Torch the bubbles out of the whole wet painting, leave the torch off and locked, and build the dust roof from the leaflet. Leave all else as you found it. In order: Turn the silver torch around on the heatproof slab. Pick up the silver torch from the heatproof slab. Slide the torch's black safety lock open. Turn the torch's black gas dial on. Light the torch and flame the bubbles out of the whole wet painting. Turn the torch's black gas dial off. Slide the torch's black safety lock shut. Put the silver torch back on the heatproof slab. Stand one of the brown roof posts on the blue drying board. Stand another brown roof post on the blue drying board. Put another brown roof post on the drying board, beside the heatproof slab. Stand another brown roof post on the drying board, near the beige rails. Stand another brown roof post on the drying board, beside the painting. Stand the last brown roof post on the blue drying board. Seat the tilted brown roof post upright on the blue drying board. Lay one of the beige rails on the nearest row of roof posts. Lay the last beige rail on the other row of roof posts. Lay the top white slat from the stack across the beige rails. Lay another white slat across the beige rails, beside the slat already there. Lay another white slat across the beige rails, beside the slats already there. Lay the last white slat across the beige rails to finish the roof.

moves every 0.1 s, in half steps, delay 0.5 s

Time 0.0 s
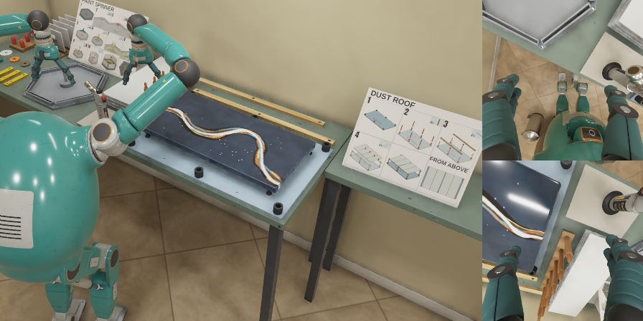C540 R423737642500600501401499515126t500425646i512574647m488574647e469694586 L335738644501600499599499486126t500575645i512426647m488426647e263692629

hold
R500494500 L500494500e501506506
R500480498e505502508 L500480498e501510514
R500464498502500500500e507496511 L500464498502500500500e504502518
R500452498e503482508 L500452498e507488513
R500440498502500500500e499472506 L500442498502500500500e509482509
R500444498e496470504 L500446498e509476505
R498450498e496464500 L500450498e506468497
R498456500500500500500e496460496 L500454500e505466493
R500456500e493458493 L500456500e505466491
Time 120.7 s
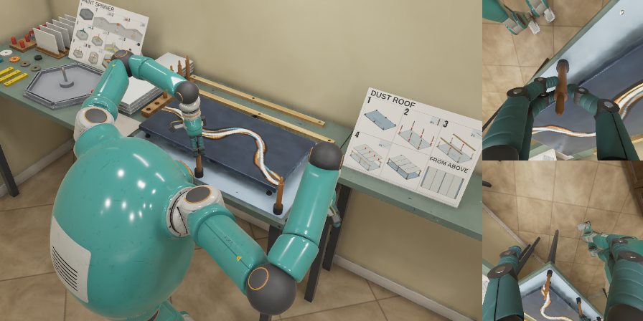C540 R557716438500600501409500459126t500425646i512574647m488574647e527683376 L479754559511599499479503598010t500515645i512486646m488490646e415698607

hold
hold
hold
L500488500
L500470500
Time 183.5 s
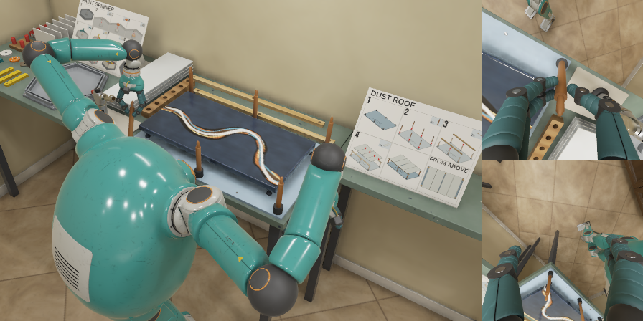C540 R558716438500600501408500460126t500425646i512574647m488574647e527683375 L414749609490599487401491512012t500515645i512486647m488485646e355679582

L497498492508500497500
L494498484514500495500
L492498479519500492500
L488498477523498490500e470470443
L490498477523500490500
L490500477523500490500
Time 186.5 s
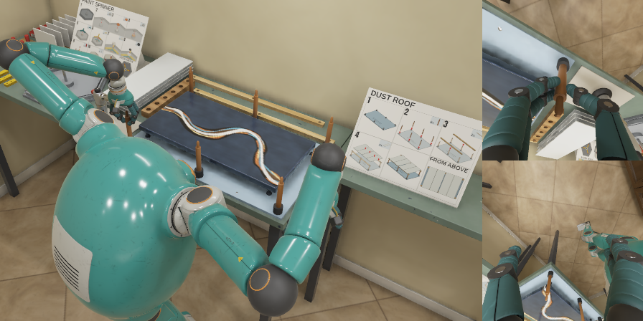C540 R558716438500600501408500460126t500425646i512574647m488574647e527683375 L411753600504599516401502510008t500513644i512489646m488487646e346668561

Lt500503500i500497500m500497500
Lt500503500i500495500m500496500
Lt500506500i500492500m500494500
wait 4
L500494500t500501500
L500484500t500501501
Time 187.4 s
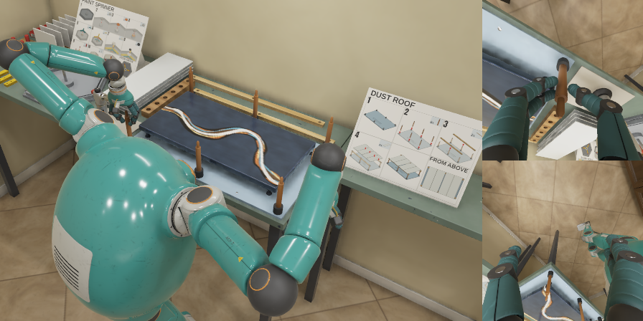C540 R558716438500600501408500460126t500425646i512574647m488574647e527683375 L411753600504599516401502510015t500517645i512485646m488484646e346668561

L500464500
L498440500
L500426500e488502479
L500422500e490506485
L500436500
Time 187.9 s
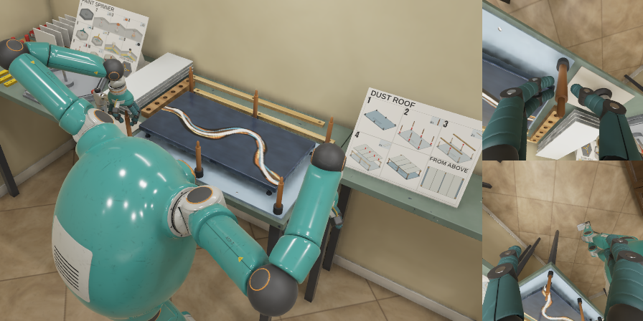C540 R558716438500600501408500460126t500425646i512574647m488574647e527683375 L411753600504599516401502510025t500521645i512479646m488479646e346668561

L500456500
L500476500
L500492500
hold
hold
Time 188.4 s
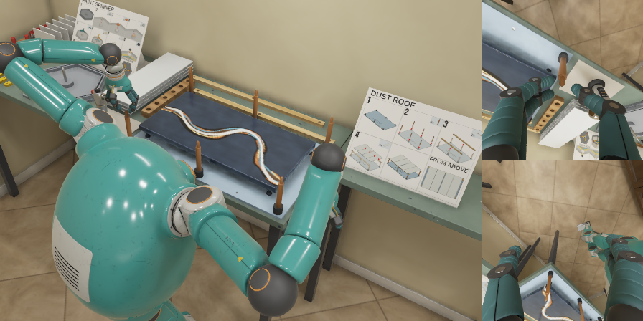C540 R558716437500600501408500460126t500425646i512574647m488574647e527683375 L411739600504599517401502510026t500522646i512479646m488479646e344668556

hold
hold
hold
hold
B501500498
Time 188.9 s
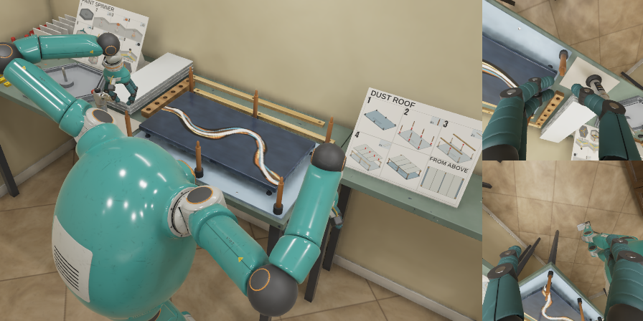C540 R558716438500600501408500460126t500425646i512574647m488574647e527683375 L411730600504599517401502510026t500522646i512479646m488479646e343668555

B505501489
L500500500 B511502474
B518504458
B524505446
B528505437
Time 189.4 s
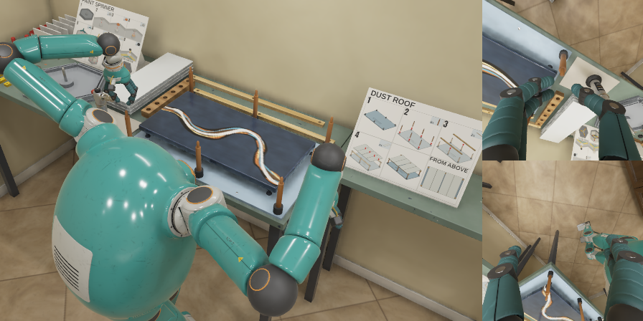C540 R558716438500600501408500460126t500425646i512574647m488574647e527683375 L411730600504599517401502510026t500522646i512479646m488479646e343668555

B530505431
B530505430
B528504434
B525504441
B520504451
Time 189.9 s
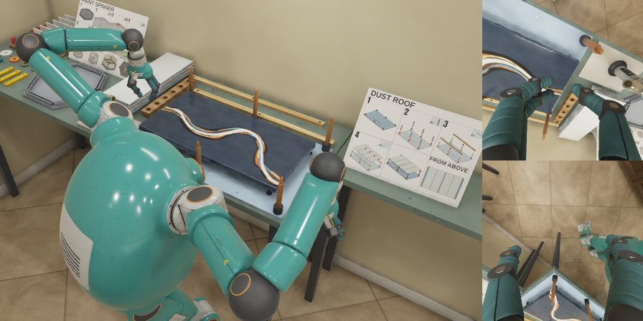C540 R556716430500600501404500471126t500425646i512574647m488574647e519683372 L429730609506599516402502522026t500522646i512479646m488479646e357667572

B514503466
L496498498500500500500 B508501481
hold
hold
hold
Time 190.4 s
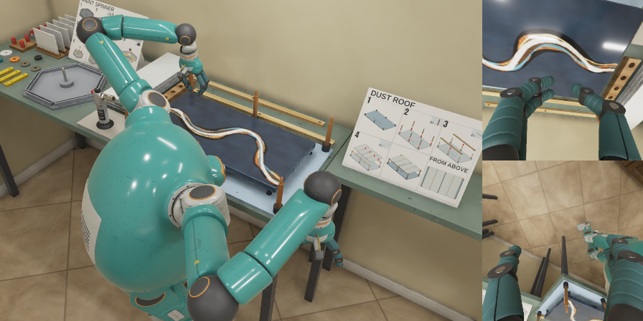C540 R551716415500600501400500498126t500425646i512574647m488574647e500683368 L476731621510599514412502547026t500522646i512479646m488479646e393668602

hold
L502502502
hold
hold
hold
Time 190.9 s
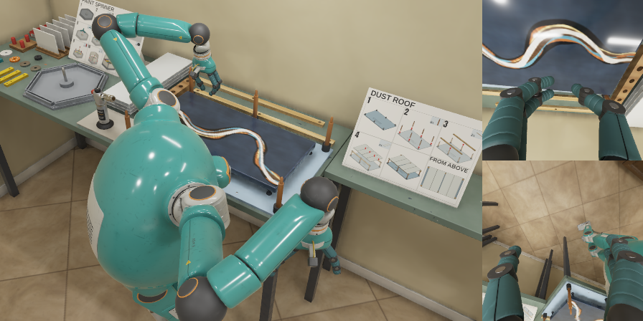C540 R549716411500600501400500502126t500425646i512574647m488574647e495683368 L484730621510599513414502551026t500522646i512479646m488479646e404667608

L502508502500502500500t500506500i500494500m500494500
L507516505500506500500
L520514518500518502500
L535506533498534504500
L551504545499546506500
L560502554501554506500
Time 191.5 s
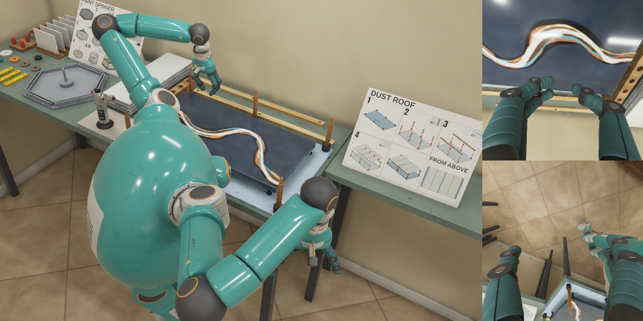C540 R549716412500600501400500502126t500425646i512574647m488574647e495683368 L484730621510599513414502551026t500522646i512479646m488479646e404667608

L564502558501560506500
L564502558501560508500
L564502556501560508500
L564502556499560506500
L562500556499560506500
